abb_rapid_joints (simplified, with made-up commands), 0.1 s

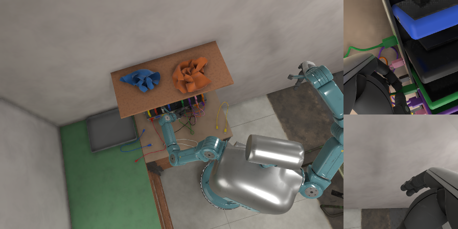R joints 136 6 -80 61 -90 102 -125, 471 -24 654, 0 0 -100, 100 0 0, 96, tips 15 -12 123, 21 106 124, 4 106 125. L joints -22 30 42 86 90 -72 107, 331 509 99, 89 -45 -2, 6 8 99, 0, tips 16 -41 104, 20 -52 107, 6 -45 62. Torso joints 406. Base. Camera -202 248 1653, 27 21 -94, 39 -92 -9
T_ROB_R: MoveAbsJ [136.2,6.3,-80.0,61.2,-90.0,102.2,-124.7], v10, fine, tool0;
T_ROB_R: g_MoveTo 96.0;
T_ROB_R: Set_thumb [15.0,-12.0,123.1];
T_ROB_R: Set_index [21.2,105.6,124.3];
T_ROB_R: Set_middle [4.0,106.3,125.3];
T_ROB_L: MoveAbsJ [-22.0,30.0,42.3,85.8,90.1,-71.6,106.8], v10, fine, tool0;
T_ROB_L: g_MoveTo 0.0;
T_ROB_L: Set_thumb [16.4,-40.7,103.6];
T_ROB_L: Set_index [19.9,-52.2,107.0];
T_ROB_L: Set_middle [6.4,-44.6,62.3];
Set_torso [406.5];
Set_base [0.0,0.0,0.0];

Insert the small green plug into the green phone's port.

T_ROB_R: MoveAbsJ [136.1,5.9,-80.1,60.5,-90.1,102.1,-125.0], v30, fine, tool0;
T_ROB_L: MoveAbsJ [-21.0,30.9,42.1,84.6,90.1,-71.4,106.5], v60, fine, tool0;
T_ROB_L: Set_thumb [19.1,-49.0,99.7];
T_ROB_L: Set_index [21.1,-41.3,100.4];
T_ROB_L: Set_middle [6.4,-44.7,62.2];
Set_base [0.1,0.1,0.0];
